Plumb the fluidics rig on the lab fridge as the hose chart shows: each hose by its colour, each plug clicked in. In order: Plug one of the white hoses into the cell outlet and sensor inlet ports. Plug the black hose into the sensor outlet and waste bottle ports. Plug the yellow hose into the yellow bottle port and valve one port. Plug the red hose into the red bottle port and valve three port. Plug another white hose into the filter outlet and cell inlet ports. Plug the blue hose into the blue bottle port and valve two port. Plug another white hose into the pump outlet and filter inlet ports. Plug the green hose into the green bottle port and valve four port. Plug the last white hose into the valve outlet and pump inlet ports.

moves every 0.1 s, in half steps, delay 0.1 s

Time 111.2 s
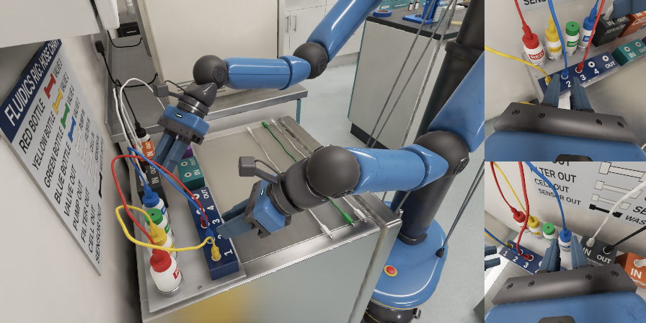C538 R450591371451565442419492559023e542570452 L484605340426566513524508597023e593592370

R562486581533484497500 L535490497475514476500
R559494581534484498500 L538494500475516476500
R555502580534484498500 L542496504477516475500
R550510580535484497500 L545498507477516475500
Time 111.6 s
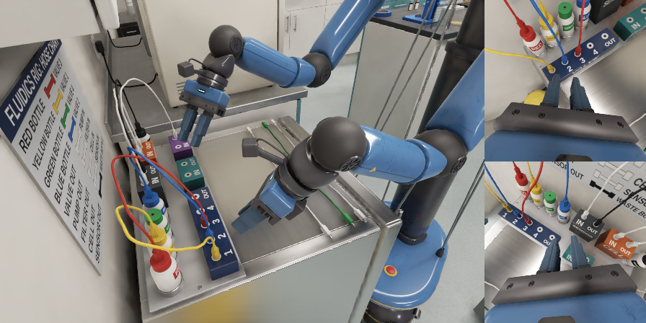C538 R465588391458579456413478543023e547580458 L493602339441580507539522590023e591591370

R543516578535484497500 L546500512475516476500
R537522578535484497500 L548502513475516476500
R534526578535484500500 L549502514475516476500
R535526579535484500500 L550502516475516476500
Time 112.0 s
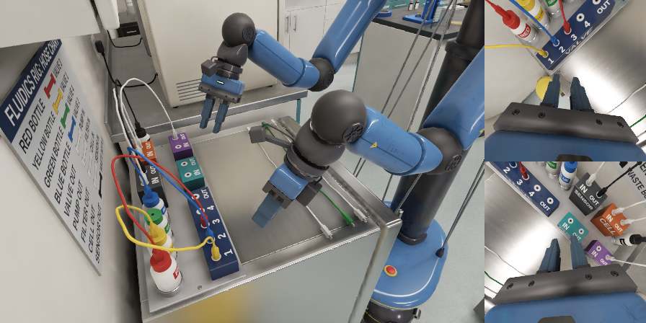C538 R473591406463588471408471528023e550583461 L502602341454589498552529581023e591592372

R537524578535484497500 L550502516475516476500
R536524576534484498500 L548504516475516476500
R534528575532484505500 L546508514474516481500
R533530570531482510500 L546512514469516485500
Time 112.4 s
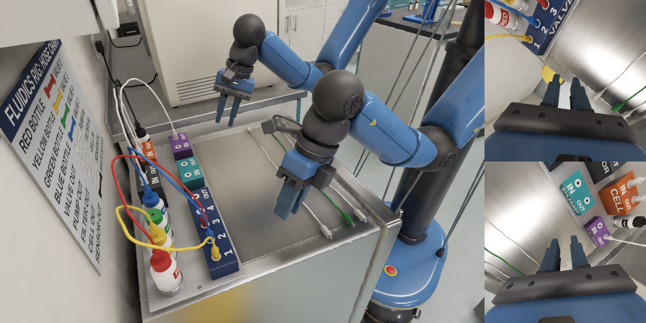C538 R482597425465593492406466506023e557591466 L515603345471594483568533565023e593595379

R532530566532482508500 L545516513469516485500
R529530563534484507500 L541518511472516482500
R526532558534484504500 L536522510475516479500
R525532553534486501500 L535524511475514476500
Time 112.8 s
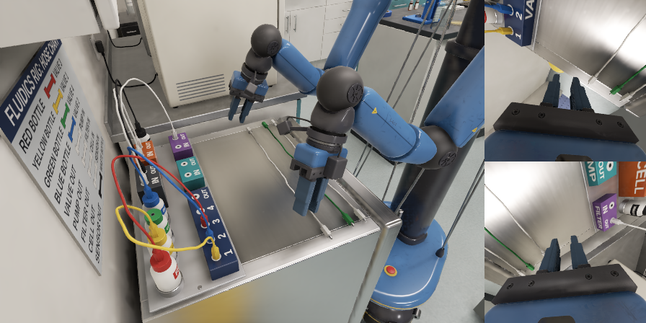C538 R489604439459591509409461484023e567598472 L524606348479592466580536548023e600599385

R525530553534488498500 L534524510477512475500
R525530553535488497500 L534524510477512475500
R522530550536488494500 L532524511478512477500
R521530543533490491500 L528526509480512475500
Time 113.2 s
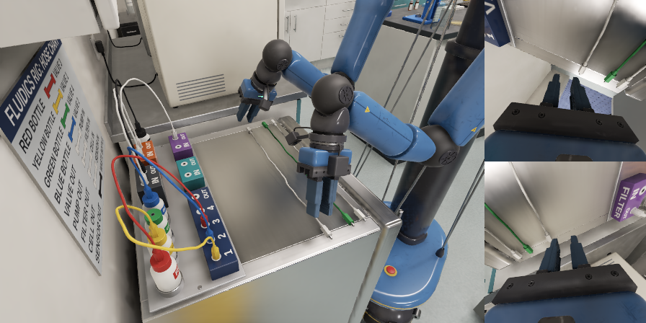C538 R493610450458587526411468468023e573601475 L531611350490587453589529535023e604601389

R515532530530494491500 L518528505484510477500
R505530514524494494500 L510528502487506480500
R501518504516496496500 L504518502493502487500
R501508501 L501508501497500494500
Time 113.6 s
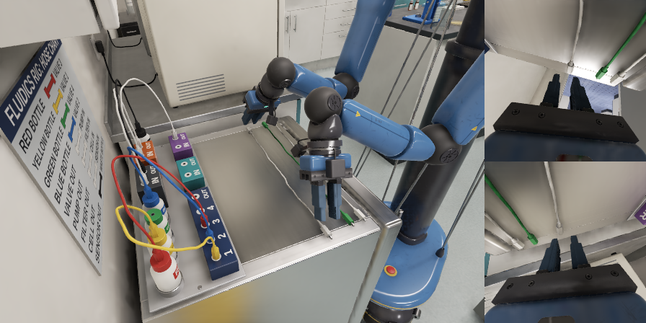C538 R496617457461581543412481456023e576602477 L535617351501581442595517525023e607602392

hold
hold
hold
hold
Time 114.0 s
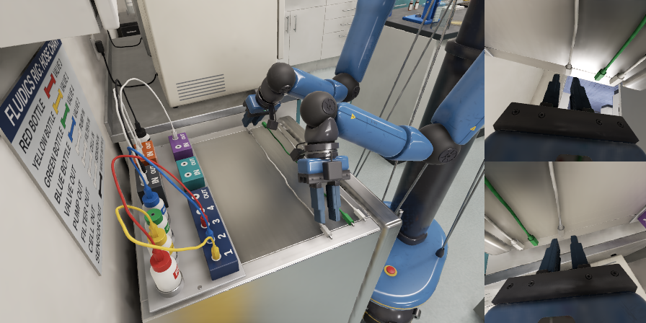C538 R496618457461580545412483455023e576602476 L536618351503580441596515525023e607602392

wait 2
L500500500
Re503494503 Le506494500
R500502500e506486503 Le508486500
Re508480506 L500502500e511480500
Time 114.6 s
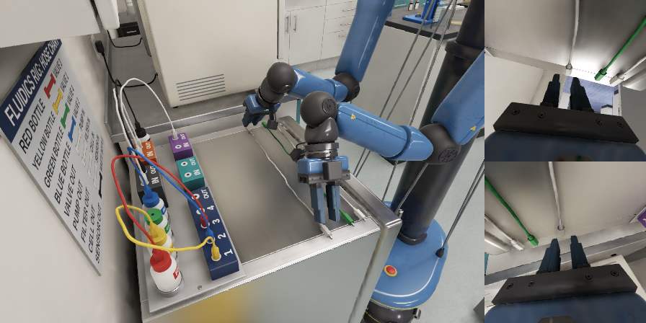C538 R496618457461581545412483455023e577602477 L535618351503580441596515525023e607602392

Re508476506 Le513476502
Re510470507 Le514470500
Re510466507 Le514468500
Re510466507 Le513466502
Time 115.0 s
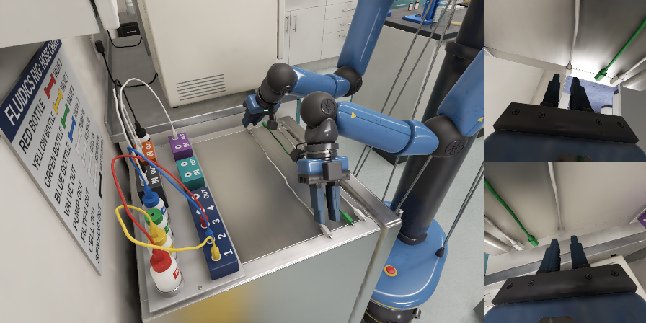C538 R496618457462581545412483455023e578596478 L535619351503580441596515525023e609596392

Re508466506 Le511466500
Re508466506 Le511468500
R501498499e507470504 Le510470502
Re506476503 L500498500e508476500
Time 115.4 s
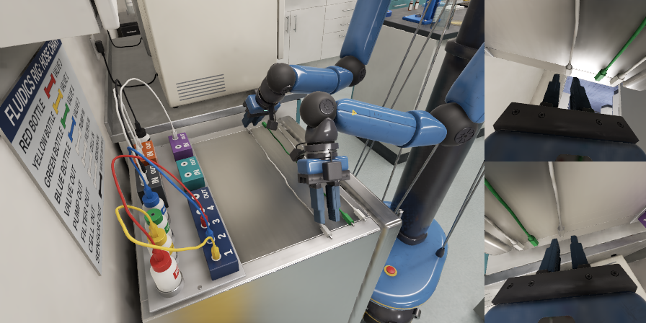C538 R496618457462580545412483455023e580588479 L535619351503580441596515525023e611588392

R501498501e503482503 Le506482500
Re503488503 L500498500
R500498500
hold
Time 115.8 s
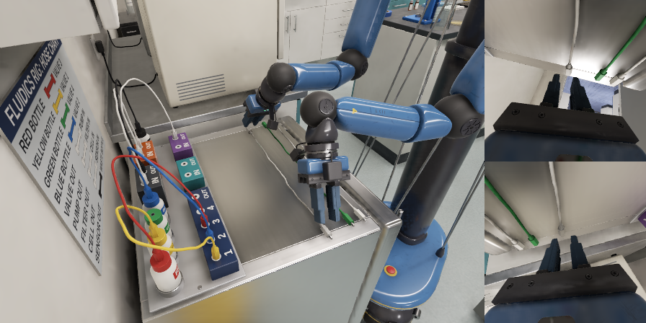C538 R497618457462581545412483455023e581584480 L535619351503580441596515525023e612584392

hold
hold
R500506500503506492500 L501506501503496492500
R500516500508514482500 L501514501506490486500
R497524500509516481500 L500522500506488483500
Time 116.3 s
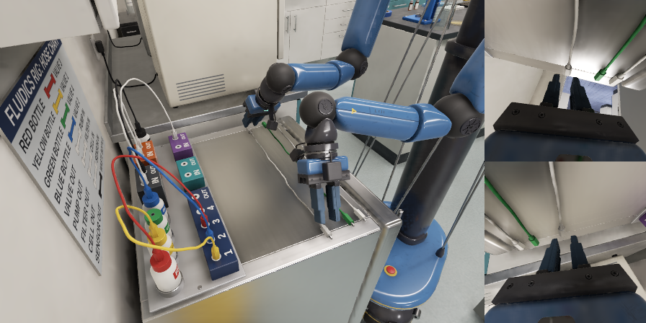C538 R497619457464581547411486457023e579583479 L536619351506581442596512526023e611584392

R497526500508514482500 L499526499506488483500
R500522500505508487500 L500524500505492490500
R501518499 L501518501
L501508501
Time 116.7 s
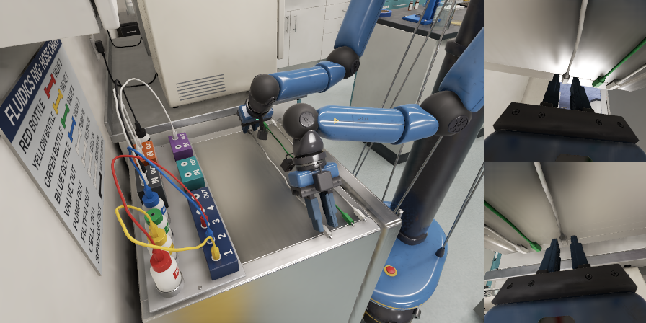C538 R496625457480582554406501465023e571580473 L535625351520582446594500535023e604581391

hold
hold
R499502501500500500477 L500502500501500499477
hold
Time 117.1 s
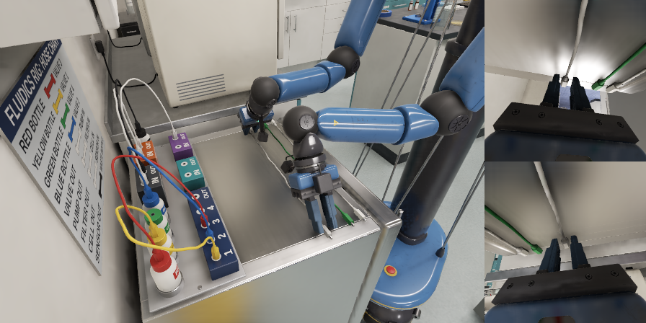C538 R496625457480582554406500465023e571580473 L536626351519582446594501534023e604581391

L501502501500500500500
hold
hold
hold
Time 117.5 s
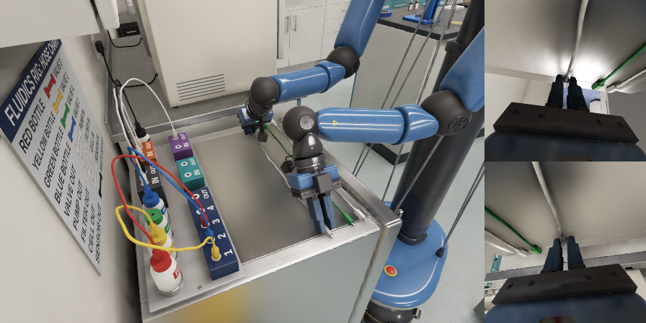C538 R496625457480582554406500465013e571580473 L536626351520582446594500534013e604581391

hold
hold
R501486499490504501500 L500486503507496507500
R500470494477510502500 L497470506515490516500
R492462491470514503500 L483462514520486522500
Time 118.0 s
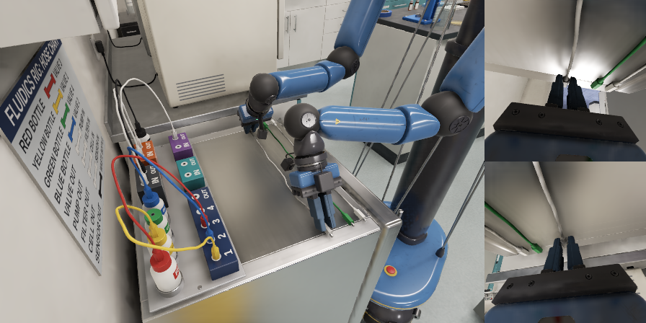C538 R496622456481586548405496469013e572580475 L535623352516586451592504538013e605581390

R479462489469516505500 L467462523522484523500
R466466488466516504500 L448466532523484525500
R457472486466516504500 L438472539523484525500
R451474486466516504500 L431474543523484525500
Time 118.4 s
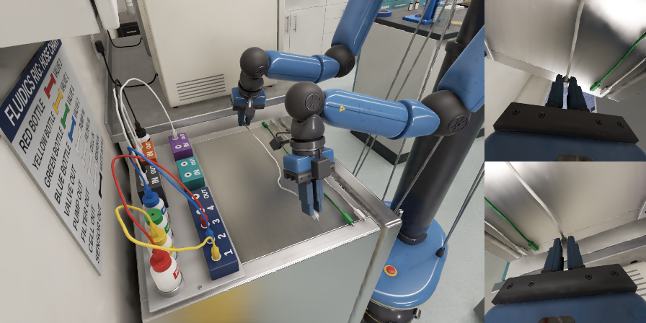C538 R490615454483595527402487483013e567579476 L525615359504595469585513550013e599579389

R450476484466516504500 L426476544523486525500
R450476484466516504500 L428476546525486526500
R450476484466516504500 L426474547523484528500
R450476484466516504500 L425476551523484528500
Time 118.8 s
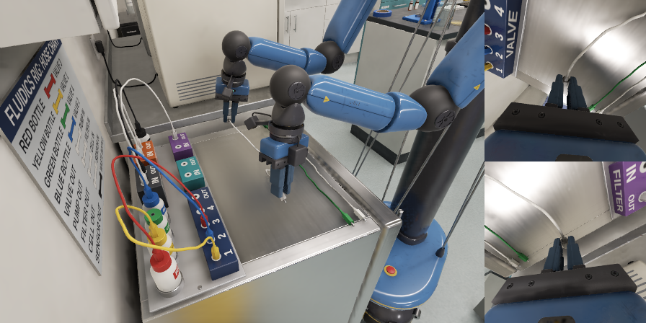C538 R479610450482598506402482498013e561576478 L510610368490598484577518561013e593576388

R451478483466516504500 L423476555525484526500
R451478483464516506500 L421478560525484526500
R451478483464514506500 L420478564523486528500
R451478483466514504500 L421478568522486526500
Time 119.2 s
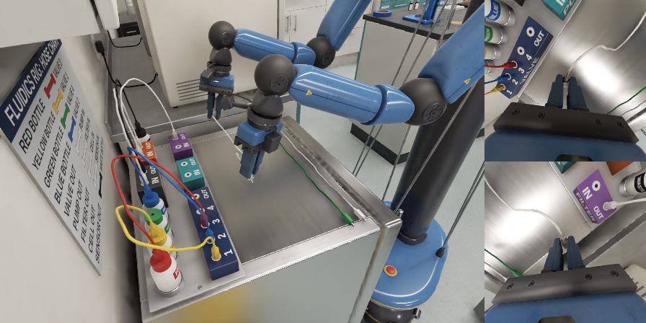C538 R468605446478596482403480515013e555573480 L493605380472596499564520574013e587572389

R454480483467516506500 L423480569523484525500
R454482483467516506500 L421482565525484526500
R455484479466516504500 L423484561523484528500
R458488473464516506500 L429488550523484528500
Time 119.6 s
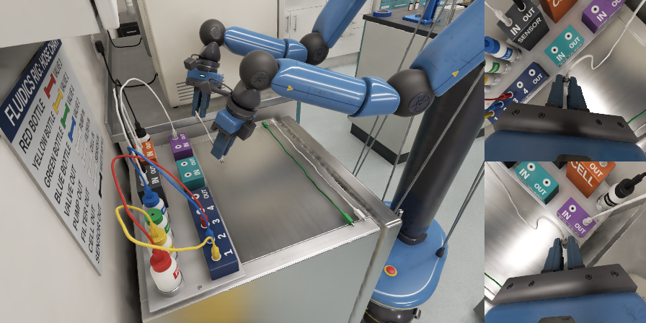C538 R457601442471588462407483531013e550571483 L475601395453588511551517584013e581568392

R462492468464516506500 L436494540523486528500
R467498462466516504500 L444498528523484528500
R470504459466516504500 L448504518523484528500
R473514459467516506500 L451514512522484526500
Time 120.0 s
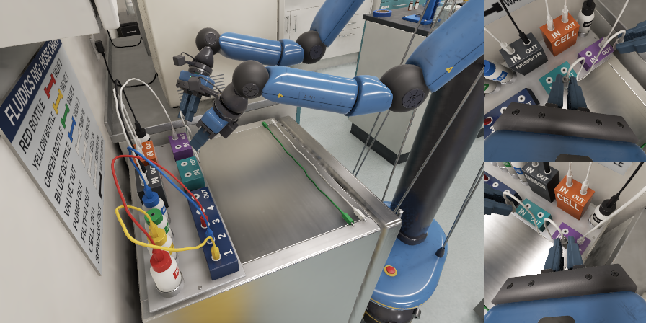C538 R449600435463574444412491546013e548570484 L461600403435574518537510592013e579566393

R476522462469514505500 L457520510520486525500
R484526471474512505500 L470526509516488520500
R492528483483508505500 L483528505511492515500
R497520491491504503500 L493520501505496509500
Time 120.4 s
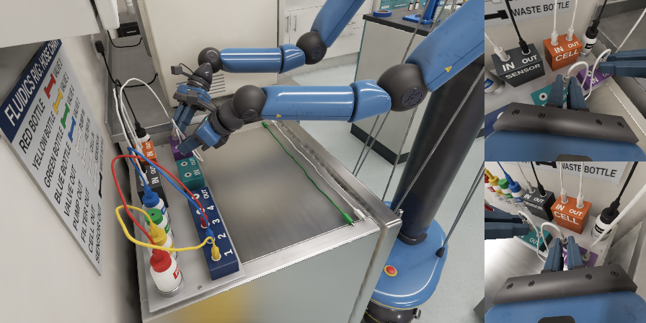C538 R444605428454559434417499556013e549570484 L452605405422559521527501596013e578566394

R499506496 L497508500
hold
R501500499500500500500 L501500501
hold
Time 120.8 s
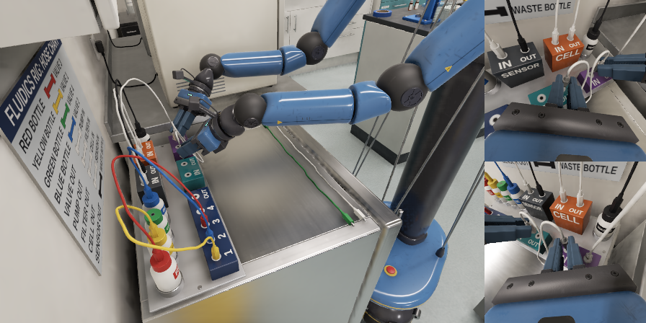C538 R444607427453557433418500557013e549571484 L452607406421557521526500597013e578566394

hold
R501506501 L501508499
R501514501497500500500 L501514499499502501500
R500518500 L501516499
R500520500 L501518499
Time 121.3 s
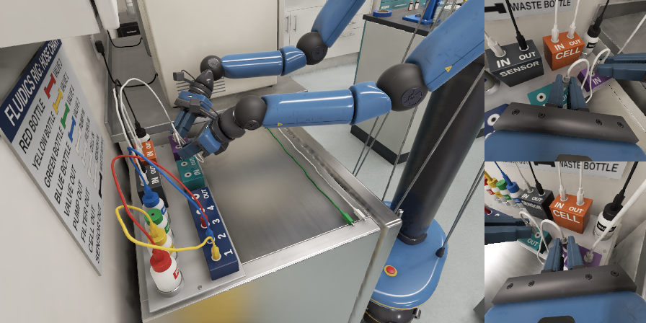C538 R444609427453557432418500557013e549571484 L452608405421557521526501596013e578566394

R500518500 L500518500
R501516501 L500516500
R501520501 L501520501
R500524500 L501524501
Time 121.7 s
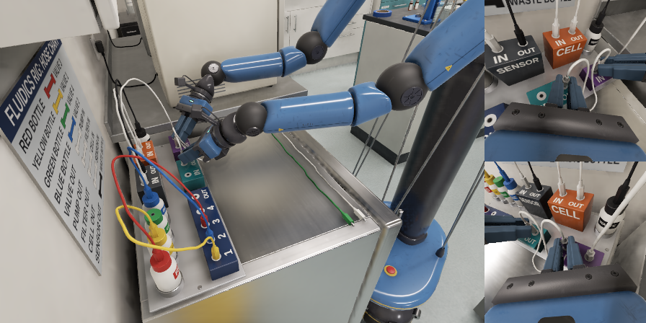C538 R444612427453556432418500557013e549570484 L452611405420556521526501596013e577565394

R500528500 L501528501
R500530500 L501530501
R500526500 L501528501
hold
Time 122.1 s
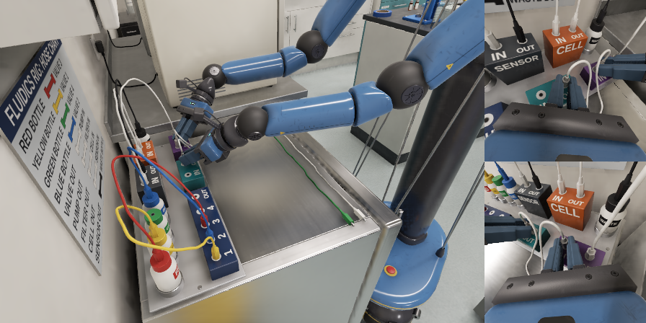C538 R444613427452555431418500557013e548570484 L452613405419555521526502597013e577564394

hold
R501512501 L501512501
R501502501503500494515 L501502501500502494514
R501500501502500496510 L501500501499500496510
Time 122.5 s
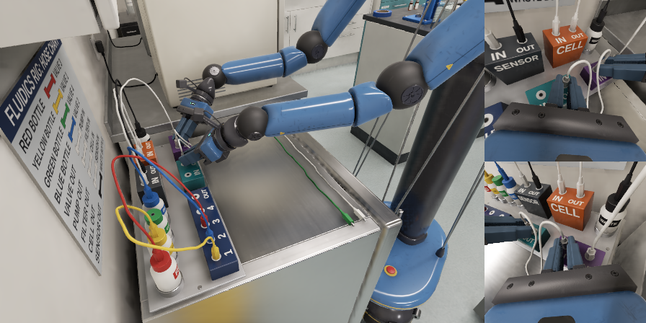C538 R444613427452555432418500557013e549570484 L452613405419555521526501596013e577565394

L501498501
hold
hold
L500500500
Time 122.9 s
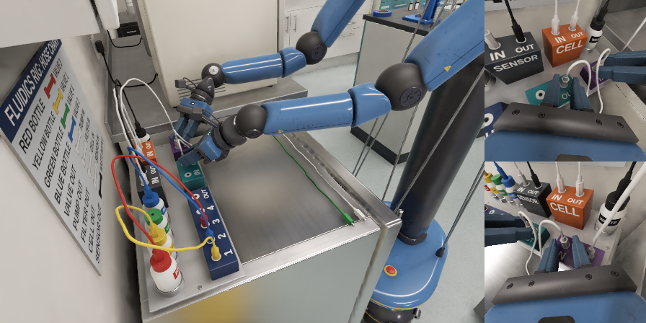C538 R444613427453556432418501557028e549570484 L452613405420556521526502596023e577565394

R500496500503500500500 L501498499
R507482510506498500500 L513484496497504497500
R518468522510496499500 L527468494493506493500
R526462533517492498500 L540460490488508487500
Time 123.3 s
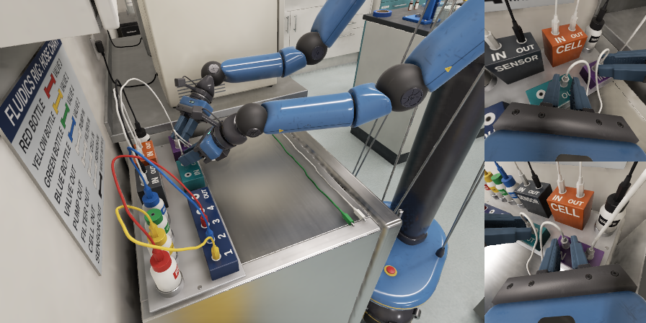C538 R444612428454558433418500557023e550571484 L453612405421558521528502596023e579566394

R528460539524488497500 L546460487484510482500
R526468536530486497500 L546470487480512478500
R523482533533484497500 L541480489477514475500
R526490531533484497500 L543490485477516475500
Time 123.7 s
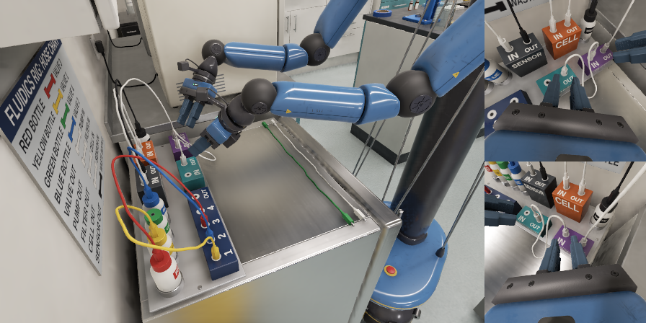C538 R450604436460570441413492549023e551572486 L463603403431569519535510593023e583569393

R533494529534484496500 L550494478477516475500
R543496528535484497500 L563498471477514475500
R553498527535484497500 L576498464477516475500
R561500528534484496500 L588500456475516474500
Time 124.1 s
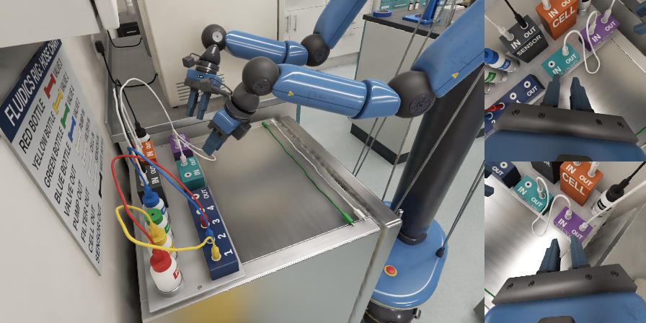C538 R457602442467584456408483536023e552573485 L474602398447584512548518586023e583570393

R566502526534482496500 L594502451475516474500
R567502525534482496500 L594504451475516474500
R567504528534484496500 L595504450475514474500
R567504528535484497500 L595504450477514475500
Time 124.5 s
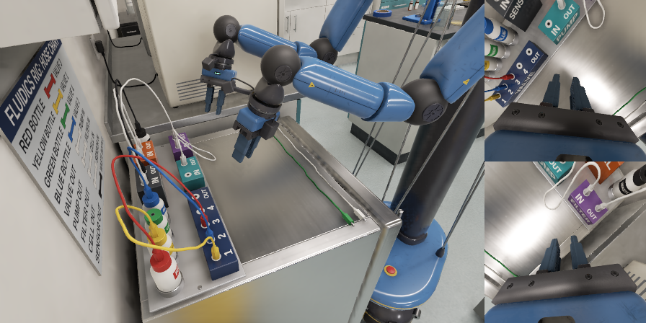C538 R471602448474593476404478519023e558576484 L494602388464593501562523575023e590574392

R566504526535484497500 L594506451477516475500
R564508525534484496500 L591510454475516474500
R561514525536484494500 L586516455475516474500
R556520522536484494500 L579520459474516475500
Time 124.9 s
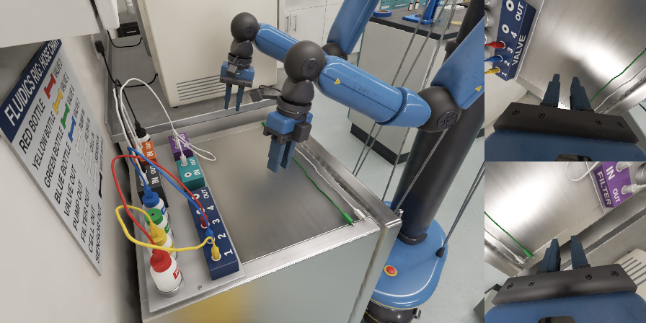C538 R487603455478597501403478499023e568580482 L517603376483597485575522562023e600580391

R552524520534484496500 L575524460474516478500
R552526520535484497500 L574526462475516479500
R552526520535484497500 L574526462474516478500
R549526520533484497500 L569526463475514476500
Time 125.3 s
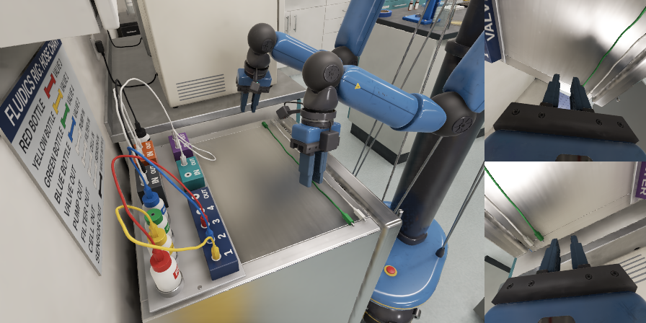C538 R499609460479595524403483482023e577583482 L533609367496595468586520548023e611584392

R546526520531484498500 L565528467477514475500
R540528517530486497500 L558528471478512474500
R532526514527488497500 L546526476481508474500
R518524508521490497500 L526524487485506481500
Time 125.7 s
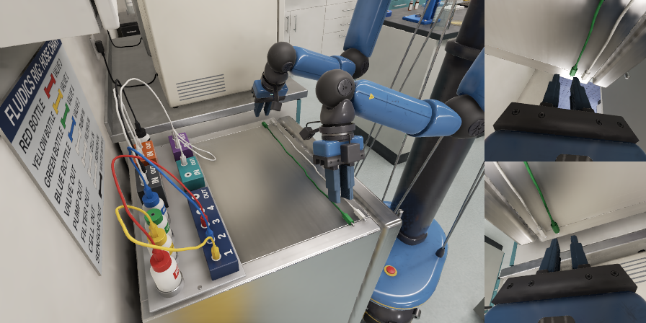C538 R509615464477587543406491468023e585585484 L547615360510587452593510536023e619586393

R506524503517494498500 L509522495488506487500
R501516501510496499500 L501514499493504493500
R500506500 L499506501
hold
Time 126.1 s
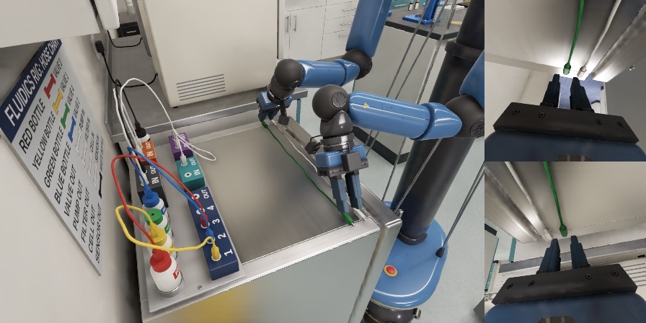C538 R510619465476582552407496462023e586585484 L549619358515582445595504532023e619586394

L501500501500500500500
hold
hold
hold
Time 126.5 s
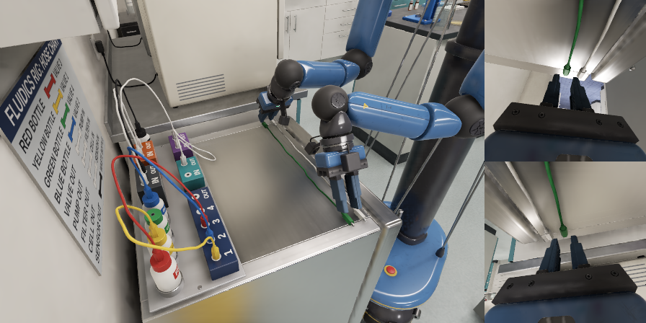C538 R510619465476582551407496462023e586585484 L549619359515582445595504532023e619586394

hold
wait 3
R499508499503502497500 L500508500500498497500
R499518499503506494500 L500518500500498494500
R500522500 L500522500500498494500
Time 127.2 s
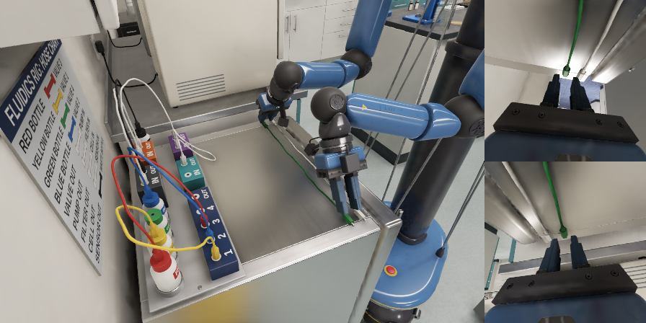C538 R510621464478582553407498464023e584585483 L550621359518582446594502533023e618585394

R500522500502502496500 L500522500502498496500
R500520500 L500520500
R501516501 L501516501
R501508501 L501508501
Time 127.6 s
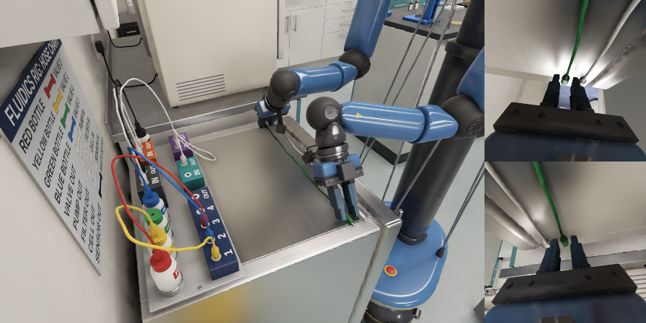C538 R510625464480582554406500465023e584585482 L549625359520582446594500534023e617585394

R500502500
hold
R500502500500500500477 L500502500500500500477
hold
hold
